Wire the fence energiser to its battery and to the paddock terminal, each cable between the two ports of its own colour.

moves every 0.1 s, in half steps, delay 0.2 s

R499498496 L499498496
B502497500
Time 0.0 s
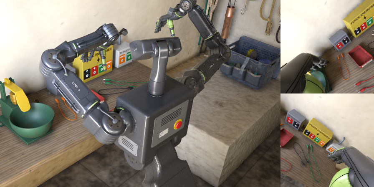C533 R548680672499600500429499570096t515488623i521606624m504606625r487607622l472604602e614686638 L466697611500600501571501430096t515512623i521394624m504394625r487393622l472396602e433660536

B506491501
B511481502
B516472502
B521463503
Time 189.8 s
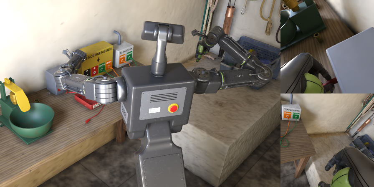C533 R597713678483598501501499600015t515526624i515569625m506543574r490540566l479539560e662701615 L412779683494596527562483576000t515463624i516443625m507455563r490457556l478458551e427723614

L493498504
L493500504
L495500504
hold
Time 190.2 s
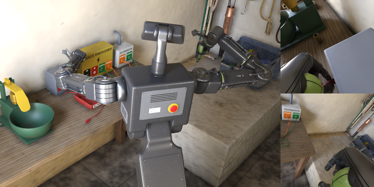C533 R597713678483598501501499600015t515526624i515569625m506543574r490540566l479539560e662701615 L412779684494596527562483576000t515463624i516443625m507455563r490457556l478458551e428723615

hold
hold
L498498499t502489496i502511496
L499498498t501500500i500501500
L503500495500498500500t500502500i500498500
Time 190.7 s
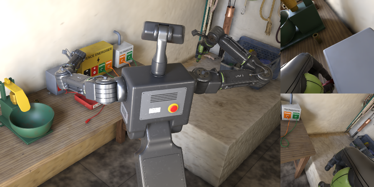C533 R597713678483598501501499600015t515526624i515569625m506543574r490540566l479539560e662701615 L412780684494596527562483576000t515463624i516442625m507455563r490457556l478458551e428723615

L508502490502496501500t500504500i500496500
L515504486503494503500
L516504481504492505500
L514504484503492503500t500501500i499499500m500501503r500502502l500501502e494502493
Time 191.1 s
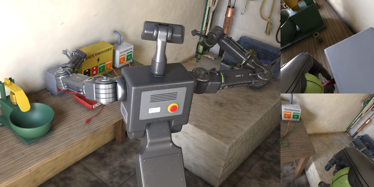C533 R596713678483598501501499600015t515526624i515569625m506543574r490540566l479539560e662701615 L412780683493596527561482577004t515466624i516440625m507455563r490457556l478458551e427724615

L509504489502494501500t500501500m500500504r500501503l500501503
L505500495m500501508r500502507l501502506
Lt500501501l500501504
Lm499499504r500500504l500500503
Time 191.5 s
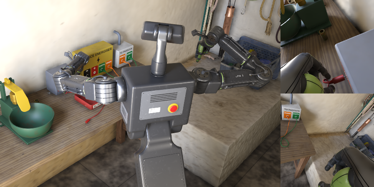C533 R597713678483598501501499600015t515526624i515569625m506543574r490540566l479539560e662701615 L415781681489595529558482580007t515468624i515437625m507456565r490458558l478459552e426725613

Lm499500502r500500502l500500502
Lm500500502r500500502
Lm500501503
Lt501494500i501505500r500501502l501501502
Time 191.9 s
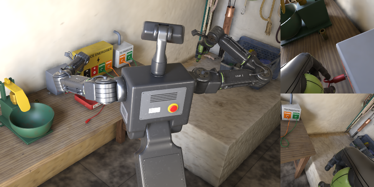C533 R597713678483598501501499600015t515526624i515569625m506543574r490540566l479539560e662701615 L416781680489595529557482580007t515469625i515437625m506456572r490459564l478460558e426725613

hold
Lt500494500i500506500
Lt500494500i501505500
Lt500495500i501505500
Lt500499499i501506499
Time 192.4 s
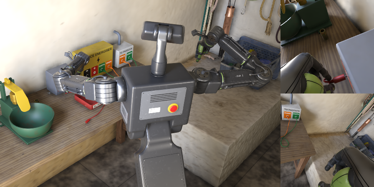C533 R597713678483598501501499600015t515526624i515569625m506543574r490540566l479539560e662701615 L416781680489595529557482580000t515464625i516442626m506457574r490460566l479461560e426725613

Li501507499
Li501507498
Lt500493498
Lt501483495i502514494m500500498r500500497l500499498
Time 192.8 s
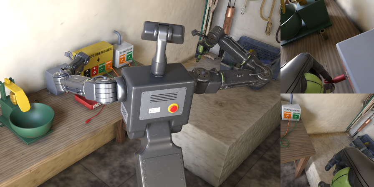C533 R597713678483598501501499600015t515526624i515569625m506543574r490540566l479539560e662701615 L416781680489595529557482580000t515464625i517445626m506457574r490460566l479461560e426725613

Lt503474490i504522489m500500497l501500497
Lt503473488i505525487m500500497r500500497l501500497
L498498499t503473488i505525487m500500497r500500497l501500497
L496498501t503473488i505525487m500500497r500500497
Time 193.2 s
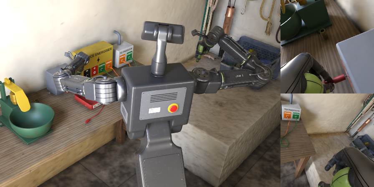C533 R597713678483598501501499600015t515526624i515569625m506543574r490540566l479539560e662701615 L416781680489595529557482580000t515462624i516447625m506457572r490460564l479461558e426725613

L493496506m500500497r500500497l500500498
L490496509t506471486i505526485m500500497r500500497l500500498
L489496511t507468484i506529483m500500497l500500498
L485496514i506530483m500500497r500499497l500499498
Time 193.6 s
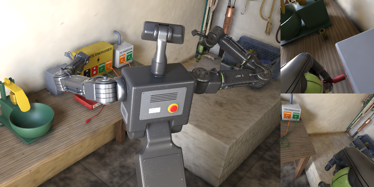C533 R597713678483598501501499600015t515526624i515569625m506543574r490540566l479539560e662701615 L416781681489595528557483580000t512460624i517449625m506457569r490460561l479461555e427725613

L481496515m500500497
L481494515t510473486l500499499
L479492516m500499498r499499499l500499499
L476492519t512478488
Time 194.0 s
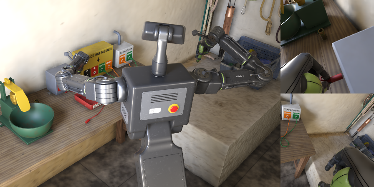C533 R597713677483598501501499600015t515526624i515569625m506543574r490540566l479539560e662701616 L415782682490596528557483580000t507452621i517449625m506456565r490459558l479460552e428725615

L474490520
L473490522t513480490r500498499l500499499
hold
hold
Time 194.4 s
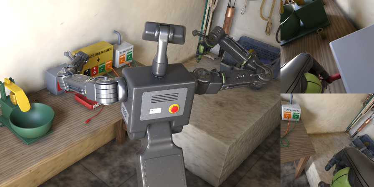C533 R597713677482598501501499600015t515526624i515569625m506543574r490540566l479539560e662701616 L415782683490596527557483580000t505449619i517449625m506455563r490459557l478459551e430724616

hold
hold
L472488520
hold
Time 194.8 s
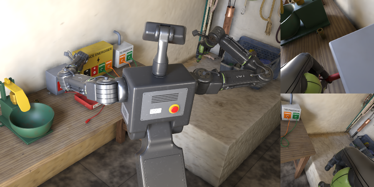C533 R597713677483598501501499600015t515526624i515569625m506543574r490540566l479539560e662701616 L415782683490596527557483581000t505448618i517449625m506455563r490457556l478458551e430724617

L473488522505498505500
L475488523505496505500
L475488523503496503500
L476488525503496503500
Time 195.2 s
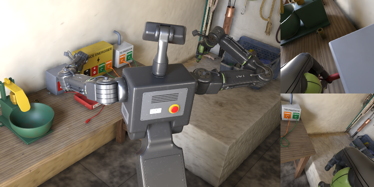C533 R597713677483598501501499600015t515526624i515569625m506543574r490540566l479539560e662701616 L415782683490596527556483581000t505448618i517448625m506455563r490457556l478458551e431725617

L476488525505498503500
L476488525505498503500
L476486527505498503500
L478486527505498503500
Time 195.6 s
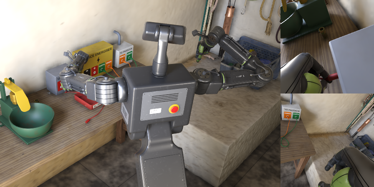C533 R597713677483598501501499600015t515526624i515569625m506543574r490540566l479539560e662701616 L415782684489596526553484583000t505447618i517448625m506455563r490457556l478458551e432724619

hold
hold
hold
L475486523
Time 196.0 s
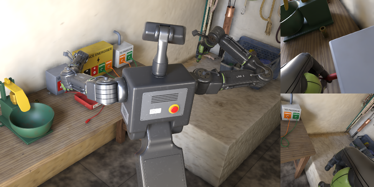C533 R597713677483598501501499600015t515526624i515569625m506543574r490540566l479539560e662701616 L415783684488596526550483585000t505447618i516447625m506454563r490457556l478458551e434724620

hold
hold
L473486524
L473486522
hold
L471486522
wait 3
L470486521
hold
hold
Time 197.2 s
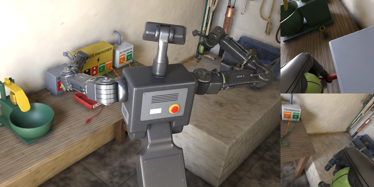C533 R597713677482598501501499600015t515526624i515569625m506543574r490540566l479539560e662701616 L415783684488596526551483585000t505447618i516447625m506454563r490457556l478458551e433725619

L470486521
L470486519
hold
L470486519
hold
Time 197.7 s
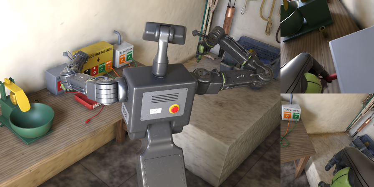C533 R597713677482598501501499600015t515526624i515569625m506543574r490540566l479539560e662701616 L415783684488596526551483584000t505447618i516448625m506454563r490457556l478458551e433725619

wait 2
L470488519
L470488521
L470490521
L471490522
hold
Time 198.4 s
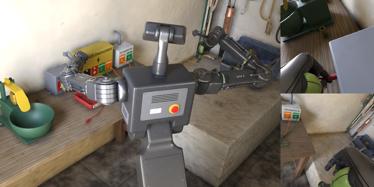C533 R597713677482598501501499600015t515526624i515569625m506543574r490540566l479539560e662701616 L415783684488596526551483584000t505447618i516448625m506454563r490457556l478458551e433725619

L478486518
hold
hold
hold
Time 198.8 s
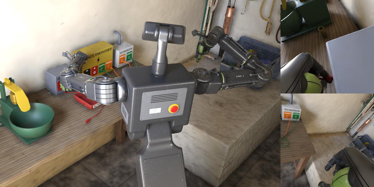C533 R597713677483598501501499600015t515526624i515569625m506543574r490540566l479539560e662701616 L414784684488596527551483584000t505447618i517448625m506454563r490457556l478458551e433725619

L483488513t513483491
L489486507t512492497i504520489m500501501r500501502l500501501
L499480498500502500500t509511504i500500498m500501504r500501504l501502505
L508470490t507524506i498485501m500501506r500503507l500501506
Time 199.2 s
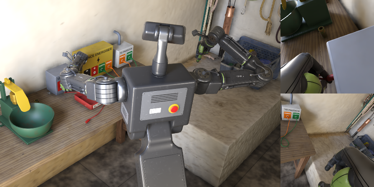C533 R597713677483598501501499600015t515526624i515569625m506543574r490540566l479539560e662701616 L414784684487595527551483584000t505448618i517449625m506455563r490457556l478458551e433725619

L512444476498512501500t508526505i498482501r500502507l501502507
L514426461498522501500t505518503i499486501r500501505e448470462
L511420449496534499500m500500502e443470449
L504424445494544500500t501501500i500499500m500500502r500500502e442468441
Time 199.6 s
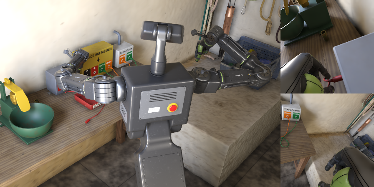C533 R596713678483598501501499600015t515526624i515569625m506543574r490540566l479539560e662701616 L415776681489596527556483581011t514471624i515434625m506456569r490460564l478461558e428724616

L499434442494552500500m500500502r500500501
L499446442494554502500i500502500m500500502e445462428
L500454440494554502500m500500502e451456428
L504456439494554502500m500500502e456460423
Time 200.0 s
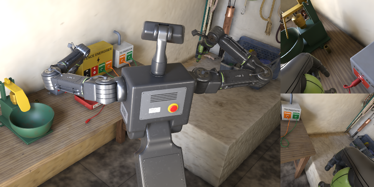C533 R597713678483598501501499600015t515526624i515569625m506543574r490540566l479539560e662701615 L417761669497596527580486558016t515474624i515431625m506456571r490460566l479461559e416717603

L504450439497554503500
L502444439497554503500m500500501
L501438442497554503500
L503436441497554503500
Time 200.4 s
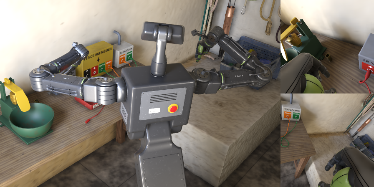C533 R596713678483598501501499600015t515526624i515569625m506543574r490540566l479539560e662701616 L418751656504597523597490522015t515474624i515432625m506456573r490460566l479461559e406709586

L503434441499554502500
L503436441499554502500
L503436441499554504500
L503436441499554504500
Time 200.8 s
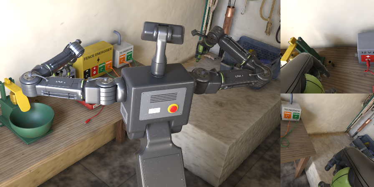C533 R596713678483598501501499600015t515526624i515569625m506543574r490540566l479539560e662701616 L419737644510598519598494482015t515474624i515432625m506456574r490460566l479461559e402703567

L503436441501556504500
L503436443501554504500
L504440447501550504500
L504448453501546504500
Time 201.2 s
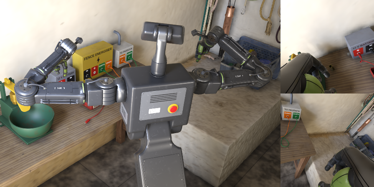C533 R596713677483598501501499600015t515526624i515569625m506543574r490540566l479539560e662701616 L420724631512598514583498445015t515474624i515432625m506456574r490460566l479461559e403700546

L501462466501534502500
L500476479500520500500
L500488492500510500500
hold
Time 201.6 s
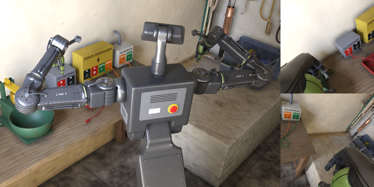C533 R596713677483598501501499600015t515526624i515569625m506543574r490540566l479539560e662701616 L421714621513598511564500423015t515474624i515432625m506456574r490460566l479461559e407700532

hold
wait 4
L499500502
hold
hold
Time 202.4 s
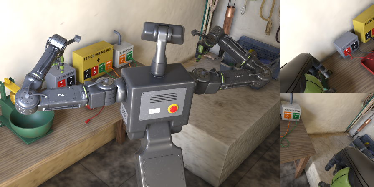C533 R596713677483598501501499600015t515526624i515569625m506543574r490540566l479539560e662701616 L421713621514598511562500421015t515474624i515432625m506456574r490460566l479461559e408700531

hold
B501500503
B502500513
B504501528
B507501542
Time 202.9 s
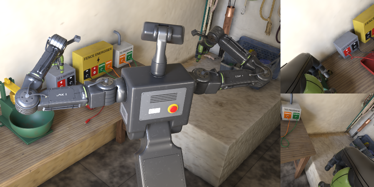C533 R596713677483598501501499600015t515526624i515569625m506543574r490540566l479539560e662701616 L420713621514598511562500422015t515474624i515432625m506456574r490460566l479461559e407700531

L499500502 B509501554
B511502563
B512502569
B512502573
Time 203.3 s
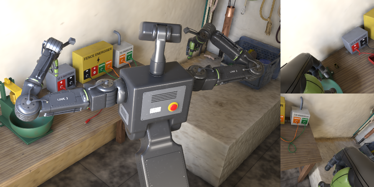C533 R582713686483598499489499599015t515526624i515569625m506543574r490540566l479539560e654701633 L414713609512598512571500429015t515474624i515432625m506456574r490460566l479461559e411700519

B512502574
B512502571
B511502565
B509502557
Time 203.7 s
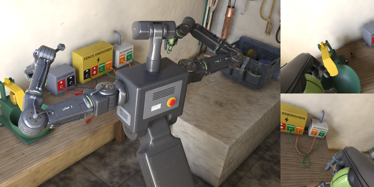C533 R553713698483598495468499595015t515526624i515569625m506543574r490540566l479539560e635701661 L405713587509598515584500446015t515474624i515432625m506456574r490460566l479461559e422700497

B507501547
B505501534
B503501520
hold
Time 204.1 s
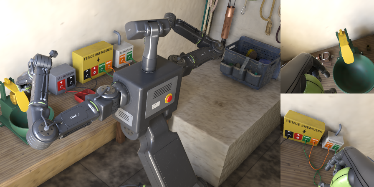C533 R527713702485599492452499588015t515526624i515569625m506543574r490540566l479539560e615701681 L401713567507598516592500462015t515474624i515432625m506456574r490460566l479461559e434700482

hold
hold
hold
hold
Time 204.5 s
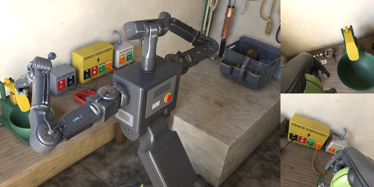C533 R522713702485599492449499586015t515526624i515569625m506543574r490540566l479539560e610701684 L401713563506598516594500465015t515474624i515432625m506456574r490460566l479461559e437700479

hold
R488506495500498500500
R476516488500496500500
R454530477500492500500
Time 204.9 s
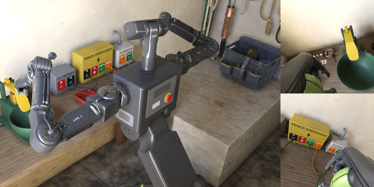C533 R522713702485598492449499586015t515526624i515569625m506543574r490540566l479539560e611701684 L402713563506598516594500465015t515474624i515432625m506456574r490460566l479461559e437700479

R435542468498488501500
R421552462498486501500
R414558457499486502500
R411560456499484502500
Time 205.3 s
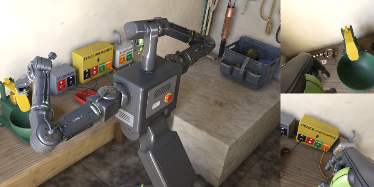C533 R511720697485598491443499582015t515526624i515569625m506543574r490540566l479539560e606700688 L402713563506598516594500465015t515474624i515432625m506456574r490460566l479461559e437700479

R411558456499484502500
R413558455499484502500
R416558452499484502500e408508536
R424560444499486502500e408506529
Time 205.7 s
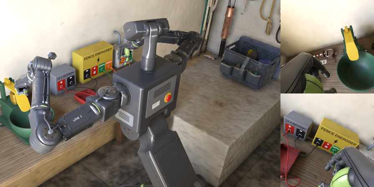C533 R492733687486598488434499575015t515526624i515569625m506543574r490540566l479539560e590699698 L401713563506598516594500465015t515474624i515432625m506456574r490460566l479461559e437700479

R433558436499486502500e407514523
R444558426498484501500
R454558417498484501500
R461558411499484502500
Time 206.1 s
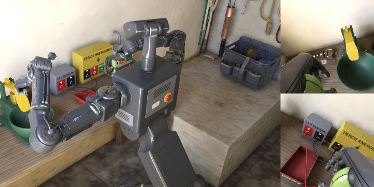C533 R475747674486598485426500567015t515526624i515569625m506543574r490540566l479539560e569701704 L401714563506598516594500465015t515474624i515432625m506456574r490460566l479461559e437700479

R464556408499484502500
R467556410499484502500e407542486
R467556410499486502500e407544480
R469558411498486501500e412548472
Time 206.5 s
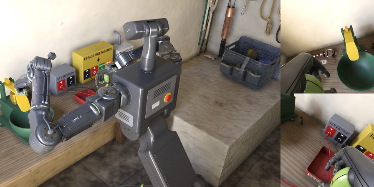C533 R466760655488598483418500557015t515526624i515569625m506543574r490540566l479539560e549710705 L401713563506598516594500465015t515474624i515432625m506456574r490460566l479461559e437700479

R470556415498486501500
R475554430498488501500
R481548447499492502500
R492536469499496502500
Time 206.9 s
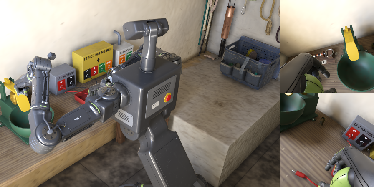C533 R459772635490598480412500548015t515526624i515569625m506543574r490540566l479539560e530720699 L401714563506598516594500465015t515474624i515432625m506456574r490460566l479461559e437700479

R498522486500498500500
R499510498
hold
R502498501
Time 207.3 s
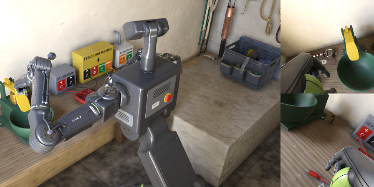C533 R457780629490598480411500545015t515526624i515569625m506543574r490540566l479539560e524727694 L401713563506598516594500465015t515474624i515432625m506456574r490460566l479461559e437700479

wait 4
R504498501
hold
hold
hold
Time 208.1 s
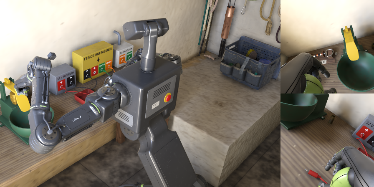C533 R457780630490597480411500546015t515526624i515569625m506543574r490540566l479539560e524727694 L401713563506598516594500465015t515474624i515432625m506456574r490460566l479461559e437700479

R495504497
R490512492e485504492
R484522488e480510487
R482530486e481518482
R487534489e487522483
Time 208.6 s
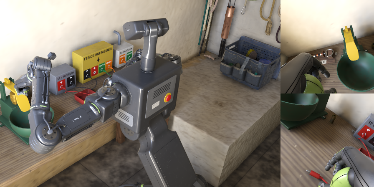C533 R455782629490597480411500546015t515526624i515569625m506543574r490540566l479539560e523728693 L401713563506598516594500465015t515474624i515432625m506456574r490460566l479461559e437700479

R492530494501502502500e494520487
R499520498e498514492
R502512499
hold
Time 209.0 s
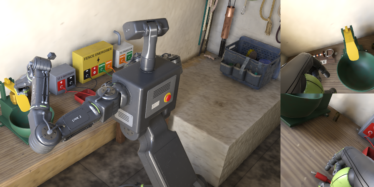C533 R452789627490598480411500546015t515526624i515569625m506543574r490540566l479539560e520732690 L401713563506598516594500465015t515474624i515432625m506456574r490460566l479461559e437700479

R502500499
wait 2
Rt500505500i500496500
hold
R502498499i500495500
Rt500505500i500495500
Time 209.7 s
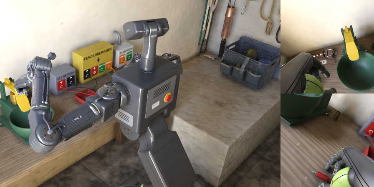C533 R452790627490598480411500546014t515526624i515568625m506543574r490540566l479539560e520733689 L401713563506598516594500465015t515474624i515432625m506456574r490460566l479461559e437700479

Rt500505500i500495500
Rt500505500i500495500
Rt500505500i500495500
Rt500505500i501495500
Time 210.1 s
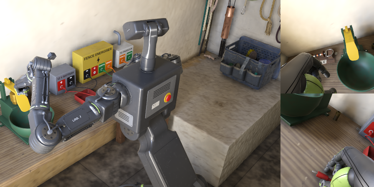C533 R452790626490598480411500546006t515532625i515562625m506543574r490540566l479539560e520733689 L401714563506598516594500465015t515474624i515432625m506456574r490460566l479461559e437700479

Rt501505498i501495498
R502500501t501513495i502488495m500500498r500501498l500501498
Rt502521491i503480491m501500497r500500497l501500497
Rt502523491i504479491r500500497l501501497
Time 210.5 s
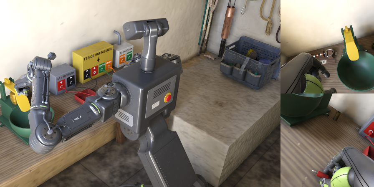C533 R452790626489598480411500546001t515535625i516559626m506543574r490540566l479539560e520733689 L401713563506598516594500465015t515474624i515432625m506456574r490460566l479461559e437700479

Rm500500497r500500497l501501497
Rm500500497r500500497
Rm500500497r500500497l500500498
Rm500500497r500500497l500500498
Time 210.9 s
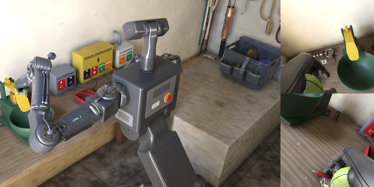C533 R452790626489598480411500546000t515536624i516557625m507543571r490540562l479540556e520733689 L401713563506598516594500465015t515474624i515432625m506456574r490460566l479461559e437700479

hold
Rm500500497r500501497l500501498
hold
Rm500500497l500501498
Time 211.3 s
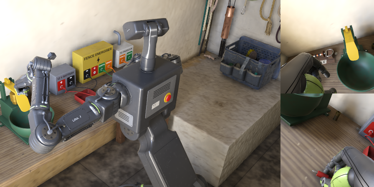C533 R452790626489598480411500546000t515536624i516557625m506544567r490540559l479540553e520733689 L401713563506598516594500465015t515474624i515432625m506456574r490460566l479461559e437700479

hold
Rm500501498r499501499
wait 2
R502492499
R501484502
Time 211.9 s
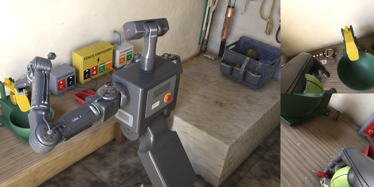C533 R452790626489598480411500547000t515536624i516557625m507545563r490542556l478542551e520733689 L401713563506598516594500465015t515474624i515432625m506456574r490460566l479461559e437700479

R503474512498506501500
R505464528499514498500
R509458547499528496500
R510458568499540496500e518476520
